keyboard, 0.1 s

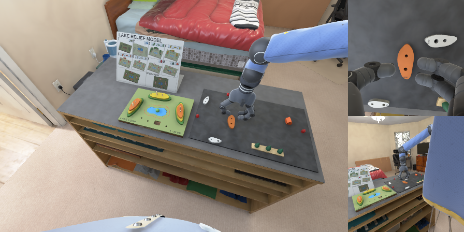R 304 661 531, -1 100 0, 97 1 -26, 35, tips 0 -30 159, 15 28 160, -15 28 160. Base. Camera 717, 0 78 63, 100 1 0

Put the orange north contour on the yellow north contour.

-
